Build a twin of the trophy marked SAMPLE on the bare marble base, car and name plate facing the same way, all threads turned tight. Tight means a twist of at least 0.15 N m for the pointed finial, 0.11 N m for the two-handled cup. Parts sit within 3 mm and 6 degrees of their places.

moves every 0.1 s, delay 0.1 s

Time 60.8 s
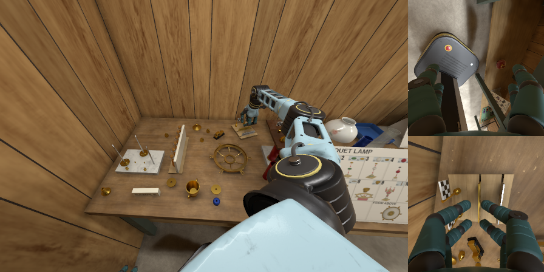C545 R565638413495599515531515406014t519485630i519515630m481513630r481486631e574570330 L436670235521592533504466594112t519566631i519434631m481434631r481566631e468612154 E458545

R500505499t500499501i500501501m500502501r500499501
R500506499i500501501
R500507499
R500506499
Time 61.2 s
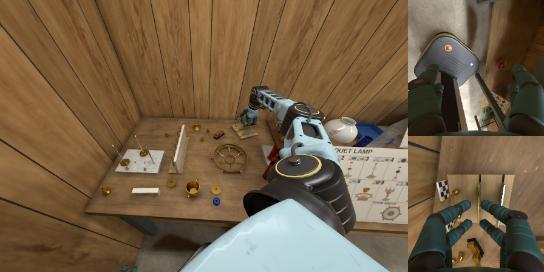C545 R566640413495599515531515406014t519485631i519515631m481514631r481485631e573571330 L436670235521592533504466594112t519566631i519434631m481434631r481566631e468612154 E458545

R500506499
R500506499
R500506499
R500506498
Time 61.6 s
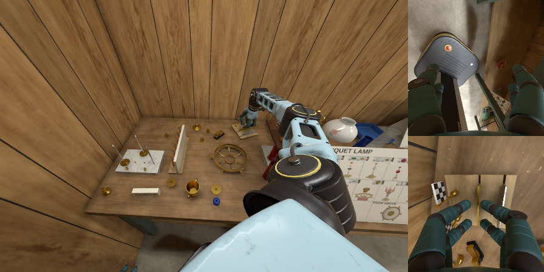C545 R566642413495599515531515406014t519485631i519515631m481515631r481485631e572572330 L436670235521592533504466594112t519566631i519434631m481434631r481566631e468612154 E458545

R499506498
R499506499
R500506499
R500506499
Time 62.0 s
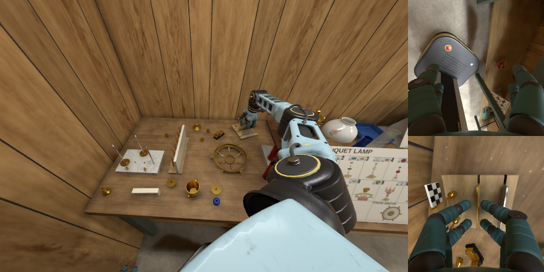C545 R565645413495599515531515406014t519485631i519515631m481515631r481485631e571573331 L436670235521592533504466594112t519566631i519434631m481434631r481566631e468612154 E458545

R500506498
R500506498
R500506499
R500505499
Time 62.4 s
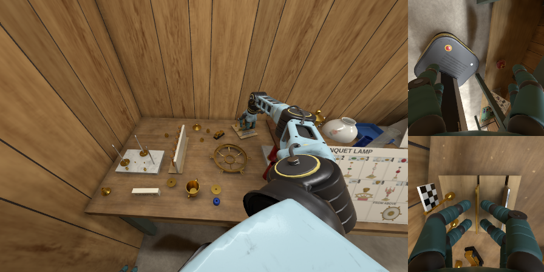C545 R565647413495599515531515406014t519485631i519515631m481515631r481485631e570574331 L436670235521592533504466594112t519566631i519434631m481434631r481566631e468612154 E458545

hold
hold
hold
Rt500505500i500497500m500497500r500504500
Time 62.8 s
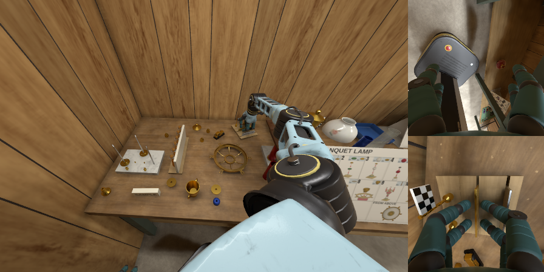C545 R565649413495599515531515406014t519485631i519515631m481515631r481485631e570575331 L436670235521592533504466594112t519566631i519434631m481434631r481566631e468612154 E458545

Rt500506500i500496500m500495500r500506500
Rt500506500i500496500m500495500
Rt500506500i500496501m500495500r500506500
Rt500506500i500496501m500495500r500506500
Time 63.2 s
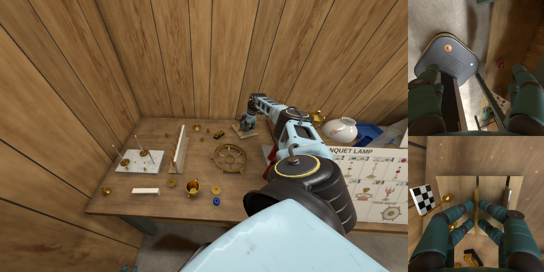C545 R565649413495599515531515406004t519491632i519511631m481510631r481490631e570575331 L436670235521592533504466594112t519566631i519434631m481434631r481566631e468612154 E458545

Ri500495500m500495500
Rt500503499i500498499m500498499r500502499
Rt500506497i500492496m500492496r500508496
Rt500510495i500486493m500486493r500514493
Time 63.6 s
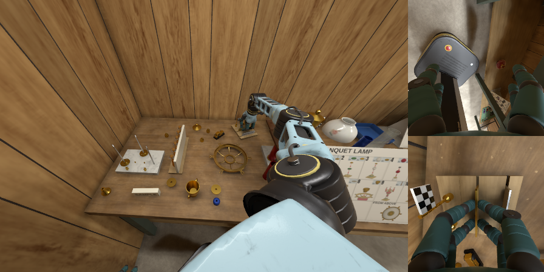C545 R566649413495599515531515406000t519494632i519510632m481509632r481493632e570575331 L436670235521592533504466594112t519566631i519434631m481434631r481566631e468612154 E458545

Rt500512494i500483491m500482491r500516491
Rt500511494
Rr500515492
Ri500484492
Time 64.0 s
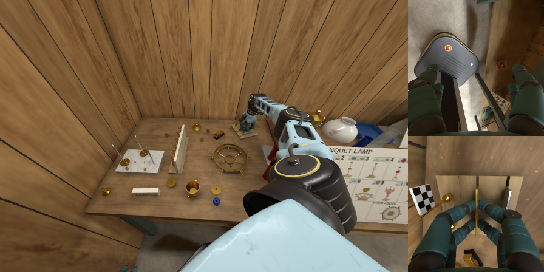C545 R565649413495599515531515406000t519495631i519509631m481508631r481494631e570575331 L436670235521592533504466594112t519566631i519434631m481434631r481566631e468612154 E458545

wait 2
R500493499
R500486499
R500472499
R499460498501501500500
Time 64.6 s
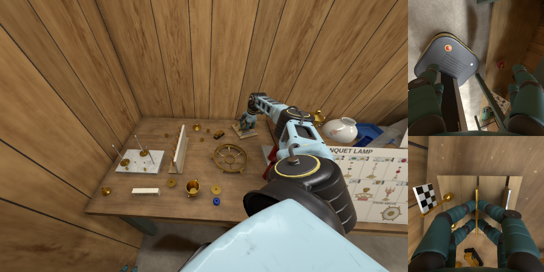C545 R565647413495599515531515406000t519495631i519508631m481508631r481494631e570574331 L436670235521592533504466594112t519566631i519434631m481434631r481566631e468612154 E458545

R496449496500504500500
R491443493499508500500
R485440490498513500500
R480441487497518500500
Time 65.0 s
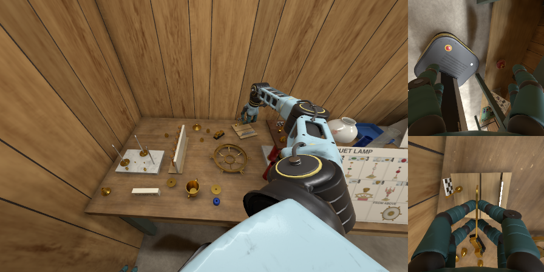C545 R564633413496599515528516405000t519495631i519509631m481508631r481494631e576568329 L436670235521592533504466594112t519566631i519434631m481434631r481566631e468612154 E458545

R476441485496520500500
R475443485496521500500
R477446486496520500500
R479452487496518500500
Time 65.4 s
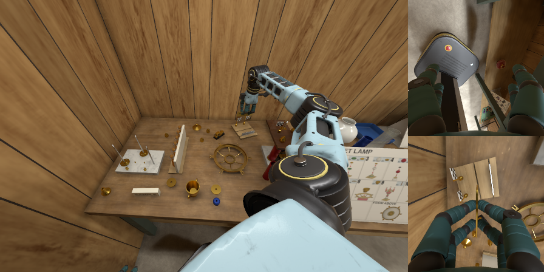C545 R557613409499599513507513401000t519495631i519509631m481508631r481494631e579562328 L436670235521592533504466594112t519566631i519434631m481434631r481566631e468612154 E458545

R484462490497514500500
R489474493498510500500
R493485495
hold
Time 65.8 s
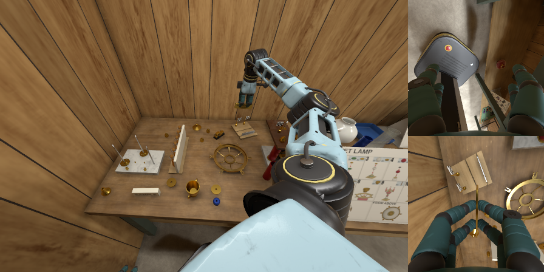C545 R552600405501600510489510401000t519495631i519509631m481508631r481494631e576561330 L436670235521592533504466594112t519566631i519434631m481434631r481566631e468612154 E458545

hold
hold
hold
B500503503
B499511513
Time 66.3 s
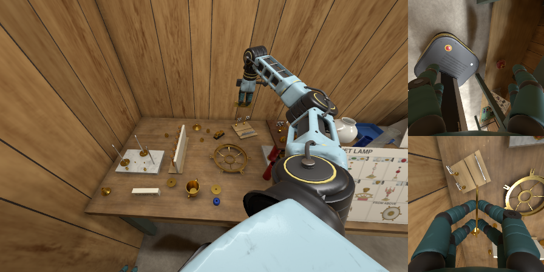C545 R551598405502600509487509401000t519495631i519509631m481508631r481494631e576561330 L436670235521592533504466594112t519566631i519434631m481434631r481566631e468612154 E458545

B498522528
B497534543
B497544556
B495551566
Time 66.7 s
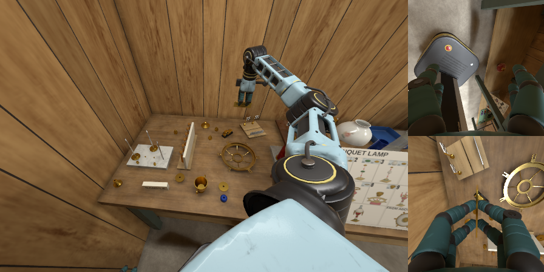C545 R550598404501600509488509401000t519495631i519509631m481508631r481494631e574561329 L435670234520592533504466594112t519566631i519434631m481434631r481566631e467612153 E458545

B494556572
B494559575
B494559575
Rt500509496m500482491 B494557573
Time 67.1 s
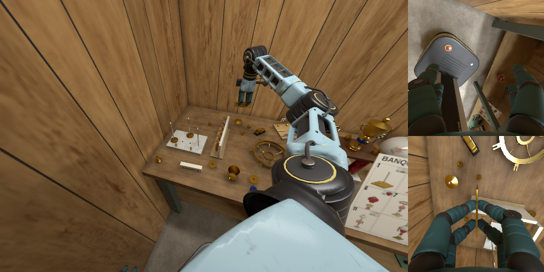C545 R551598404502600509488509401000t519495631i519509631m481508631r481494631e576561330 L436670234521592533504466594112t519566631i519434631m481434631r481566631e468612154 E458545

B494552566
B496544556
B497534544
B498523530
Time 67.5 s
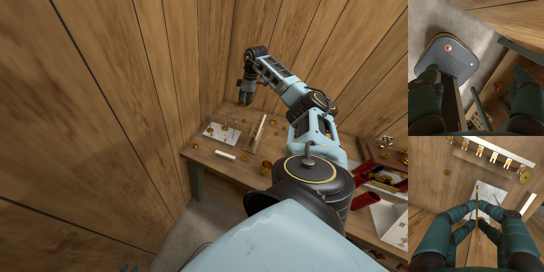C545 R551598405502600509488509401000t519495631i519508631m481508631r481494631e577561331 L437670235521592533504465594112t519566631i519434631m481434631r481566631e470612155 E458545

B499511514
hold
hold
hold
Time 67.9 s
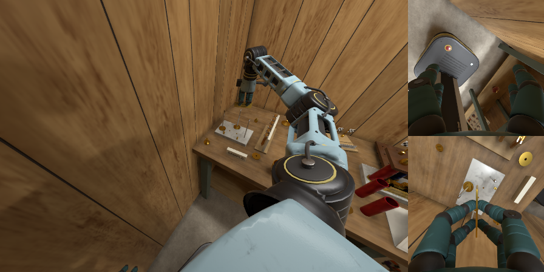C545 R551598405502600509487509401000t519495631i519508631m481508631r481494631e576561331 L436670235521592533504465594112t519566631i519434631m481434631r481566631e469612155 E458545

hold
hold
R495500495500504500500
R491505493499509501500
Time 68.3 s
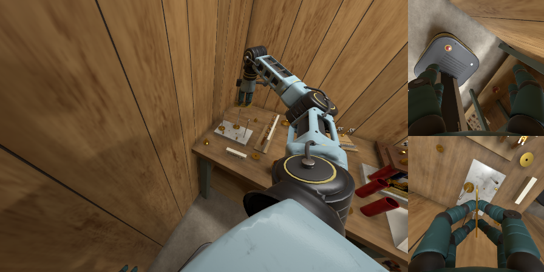C545 R551598405502600509488509401000t519495631i519508631m481508631r481494631e576561330 L436670235521592533504466594112t519566631i519434631m481434631r481566631e468612154 E458545

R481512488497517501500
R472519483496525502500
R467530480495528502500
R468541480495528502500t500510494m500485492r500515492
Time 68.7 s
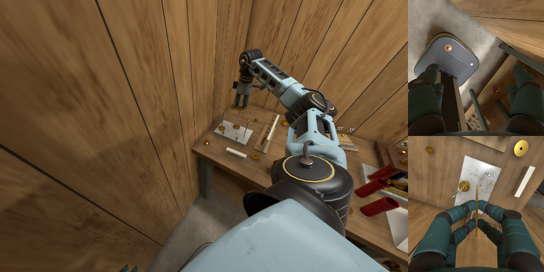C545 R546601402502600506471507404000t519495631i519508631m481507631r481495630e575562330 L436670235520592533504466594112t519566631i519434631m481434631r481566631e468612154 E458545

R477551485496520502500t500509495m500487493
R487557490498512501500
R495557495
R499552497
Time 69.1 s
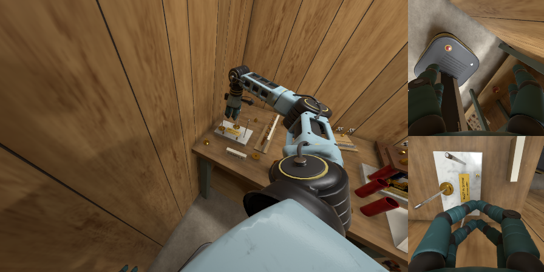C545 R537617397501600501448502415000t519496630i519506630m481506630r481496630e575566330 L436670235521592533504466594112t519566631i519434631m481434631r481566631e468612154 E458545

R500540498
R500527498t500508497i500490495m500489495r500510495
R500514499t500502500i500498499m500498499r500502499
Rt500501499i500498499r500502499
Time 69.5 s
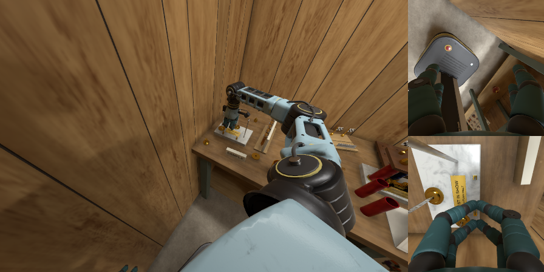C545 R537633396501600501447502415000t519496630i519507630m481506630r481495630e574570330 L436670235521592533504466594112t519566631i519434631m481434631r481566631e468612154 E458545

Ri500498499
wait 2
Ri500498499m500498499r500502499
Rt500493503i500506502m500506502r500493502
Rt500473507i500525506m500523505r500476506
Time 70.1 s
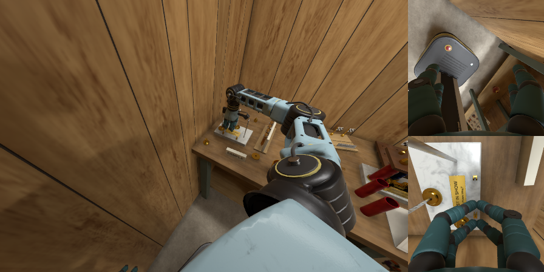C545 R537634396501600501447502415000t519495630i519508630m481508631r481494630e574570330 L436670235521592533504466594112t519566631i519434631m481434631r481566631e468612154 E458545

Rt500452505i500542506m500540505r500456505
Rt500456500i500549500m500550500r500453501
Rt500470496i500536496m500536497r500460495
Rt500481494i500523494m500524494r500475494
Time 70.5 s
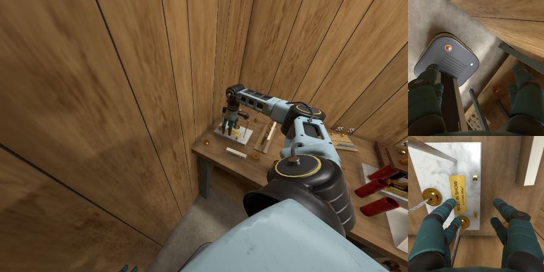C545 R537634396501600501447502415076t519452637i519544637m481542637r481458637e574570330 L436670235521592533504466594112t519566631i519434631m481434631r481566631e468612154 E458545

Rr500487496
Rt500495498i500505498r500495498
Rt500505499i500496499m500496499r500505499
Rt500512500i500488500m500488500r500512500
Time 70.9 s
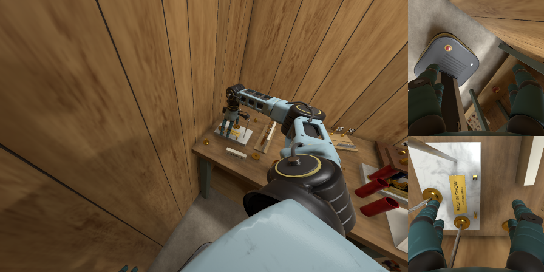C545 R537634396501600501447502415112t519434631i519566632m481565631r481434631e574570330 L436670235521592533504466594112t519566631i519434631m481434631r481566631e468612154 E458545

Rt500511500m500488500
Rt500511500i500490500m500489500r500511500
Rt500511499i500490499m500489499r500510499
Rt500511496i500490499m500489496r500510498
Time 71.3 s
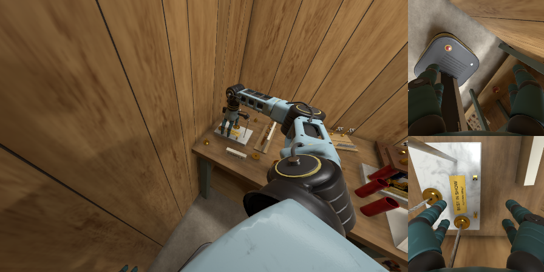C545 R537634396501600501447502415091t519447631i519554632m481553631r481446632e574570330 L436670235521592533504466594112t519566631i519434631m481434631r481566631e468612154 E458545

Rt500511489i500490494m500488490r500511492
Rt500517483i500488487m500482483r500514486
Rt500514485i500484483m500485484r500516483
Rt501510489i500486485m500489488r500513486
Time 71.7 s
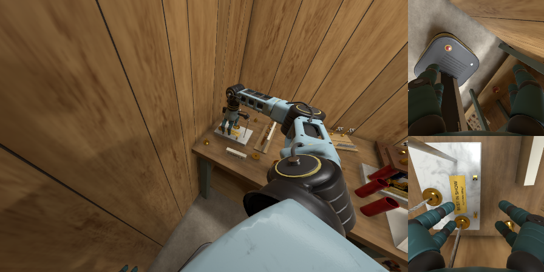C545 R537634396501600501447502415061t518464621i519541626m481537623r481460625e574570330 L436670235521592533504466594112t519566631i519434631m481434631r481566631e468612154 E458545

Rt500503496i500490489m500497495r500509490
Rt500502497i500496495m500498497r500503496
Ri500498497m500498497r500502497
Rt500501499i500499499m500498499r500501499
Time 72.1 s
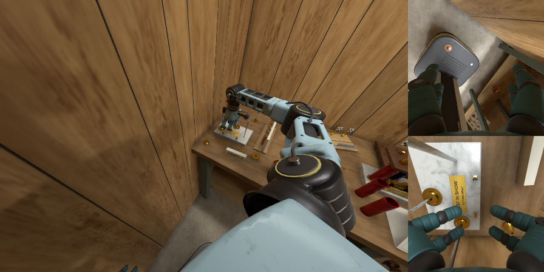C545 R537634396501600501447502415036t519474610i519526611m481527611r481474611e574570330 L436670235521592533504466594112t519566631i519434631m481434631r481566631e468612154 E458545

Rt500503499i500495498m500495498r500505498
Rt499500500i500499499m500500499r500500499
Rt500499500r500499500
hold
Ri500501500m500501500
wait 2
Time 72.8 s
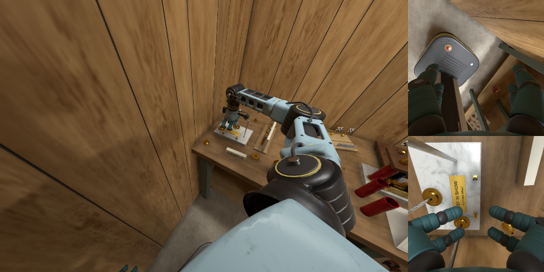C545 R537634396501600501447502415034t519475609i519525610m481525609r481475610e574570330 L436670235521592533504466594112t519566631i519434631m481434631r481566631e468612154 E458545

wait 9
R501499499
R504502499
R508505500501501499500
R510508502504501498500
R510510504507501496500
R508512506509500495500
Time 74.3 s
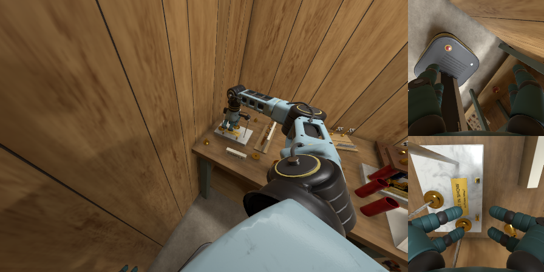C545 R539636397502600503446503416034t519475609i519525610m481525609r481475610e575570329 L436670235521592533504466594112t519566631i519434631m481434631r481566631e468612154 E458545

R507513507510500494500
R506514508511500493500
R506513508511500493500
R505511506510500494500
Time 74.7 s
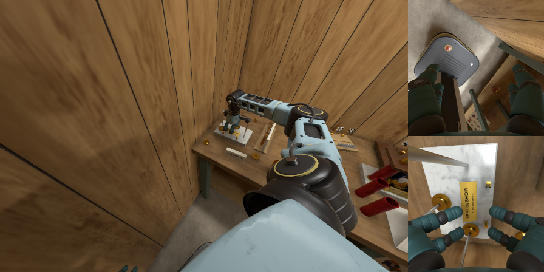C545 R542640400509599513447516417034t519475610i519525610m481525609r481475610e576570329 L436670235521592533504466594112t519566631i519434631m481434631r481566631e468612154 E458545

R504508504508500496500
hold
hold
hold
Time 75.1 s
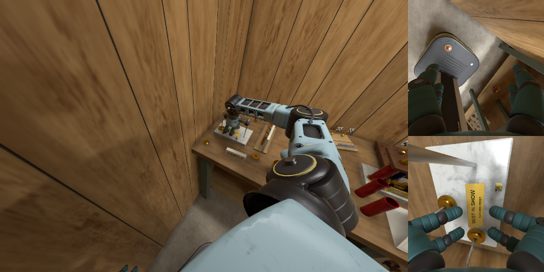C545 R543644402514596522448526419034t519475610i519525610m481525609r481475610e576571328 L436670235521592533504466594112t519566631i519434631m481434631r481566631e468612154 E458545

hold
R502505500
R504511501
R504515502
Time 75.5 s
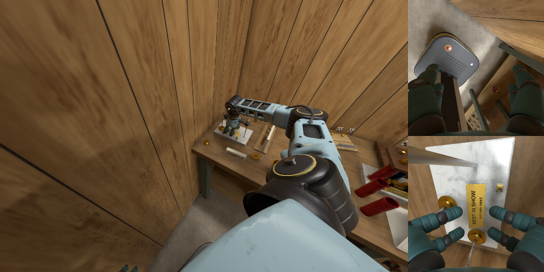C545 R544645402514596523448527419034t519475610i519525610m481525609r481475610e577571328 L436670235521592533504466594112t519566631i519434631m481434631r481566631e468612154 E458545

R504515502500500499500
R502511501
hold
hold
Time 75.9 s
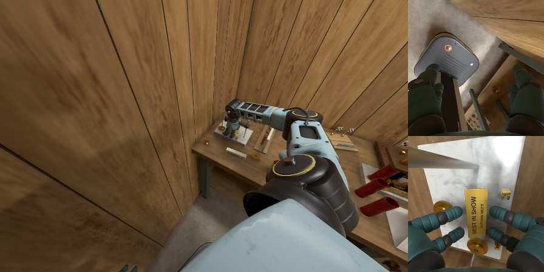C545 R545650403515596523448527419034t519475610i519525610m481525609r481475610e575573328 L436670235521592533504466594112t519566631i519434631m481434631r481566631e468612154 E458545

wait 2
R500499499
R500501500
R500502500
R500503500
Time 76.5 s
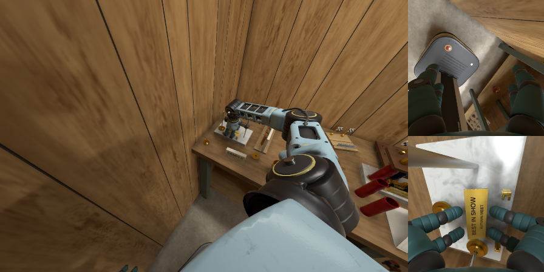C545 R545650403515596523448527419034t519475610i519525610m481525609r481475610e575574329 L436670235521592533504466594112t519566631i519434631m481434631r481566631e468612154 E458545

R501503500
R501503500
hold
R500499499
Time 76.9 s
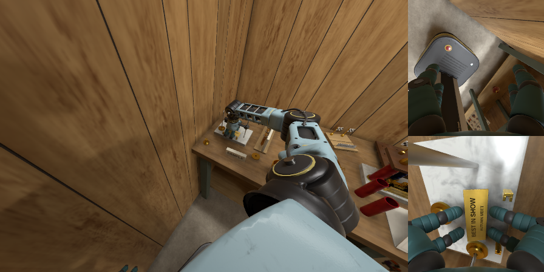C545 R545651404515596523448527419034t519475610i519525609m481525609r481475610e574574329 L436670235521592533504466594112t519566631i519434631m481434631r481566631e468612154 E458545

Rm500501501
Ri500501501
hold
hold
R500499499m500501501
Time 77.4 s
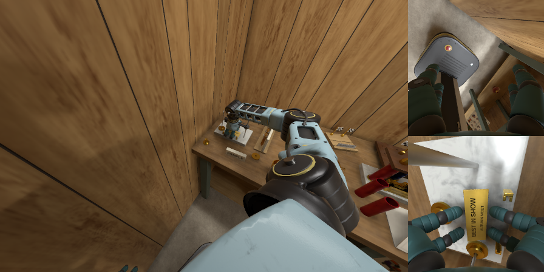C545 R545651404515596523448527419034t519475610i519525610m481525610r481475610e574574329 L436670235521592533504466594112t519566631i519434631m481434631r481566631e468612154 E458545

hold
Ri500501501
R500500499
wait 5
Rt500505500i500496500m500496500r500504500
hold
Ri500496499m500496499r500504499
Rt500505499i500494499m500494499r500506499
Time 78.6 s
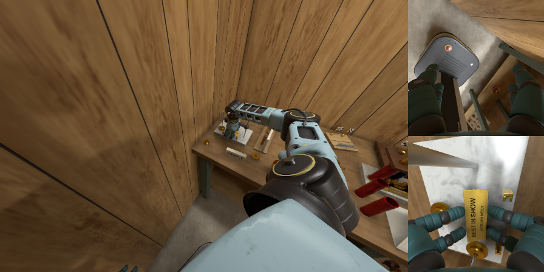C545 R545651404515596523448527419027t519479609i519522610m481522610r481478610e574574329 L436670235521592533504466594112t519566631i519434631m481434631r481566631e468612154 E458545

Rt500505500
R500499499t500501500i500495500m500495500r500505500
Rt500501499i500499499m500499499r500501499
Rt500502498i500496497m500496497r500502498
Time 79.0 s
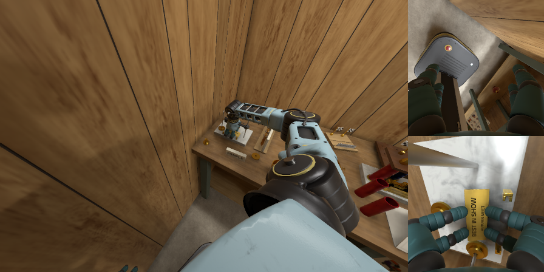C545 R545651404515596523448527419022t519481610i519519610m481519610r481482609e574574329 L436670235521592533504466594112t519566631i519434631m481434631r481566631e468612154 E458545

Rt500503498i500495497r500503498
Rm500496498
Rm500496498r500503499
R501501500
hold
hold
R500500500
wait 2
R501501500
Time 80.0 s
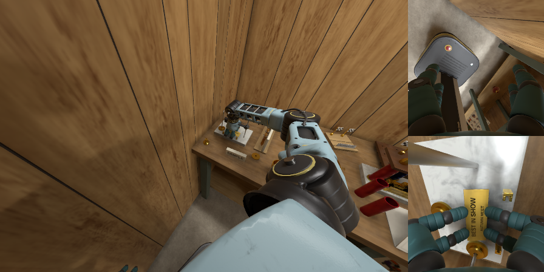C545 R545651404515596523448527419020t519482608i519519609m481519609r481482608e574574329 L436670235521592533504465594112t519566631i519434631m481434631r481566631e468612154 E458545

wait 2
R500498499
R500494498
R499491497
R498488496
R497486495
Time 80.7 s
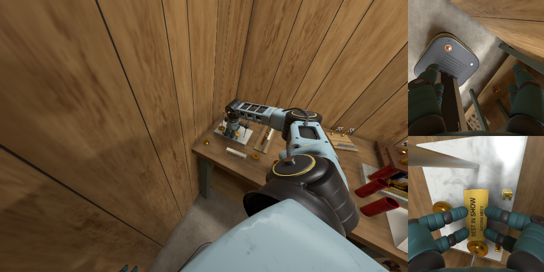C545 R545650403515596523448527419020t519482609i519519609m481519609r481482608e574574328 L436670235520592533504466594112t519566631i519434631m481434631r481566631e468612154 E458545

R497483495
R496475494
R495465492
R495453491
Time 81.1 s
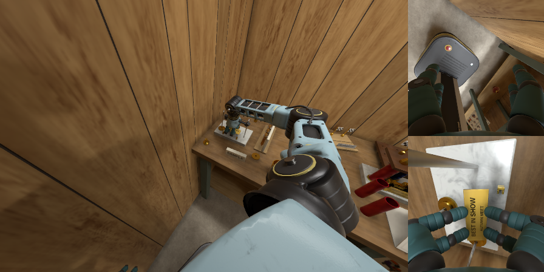C545 R544644402515596523448528419020t519482609i519519609m481519609r481482608e576571328 L436670235521592533504466594112t519566631i519434631m481434631r481566631e468612154 E458545

R496443492
R498437494
R499435497
R500439498
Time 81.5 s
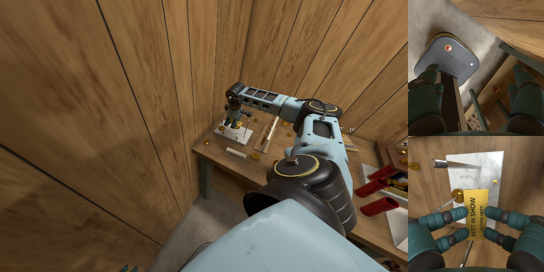C545 R542625400515596523448528419020t519482609i519518609m481518609r481482609e580565327 L436670235521592533504466594112t519566631i519434631m481434631r481566631e468612154 E458545

R500444499
R500457499
R500470499
R500484499
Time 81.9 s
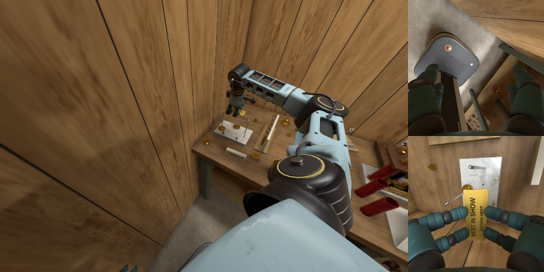C545 R542608400515596523448527419020t519482609i519518609m481518609r481482609e581562327 L436670235521592533504466594112t519566631i519434631m481434631r481566631e468612154 E458545

hold
hold
Ri500497498r500504497
hold
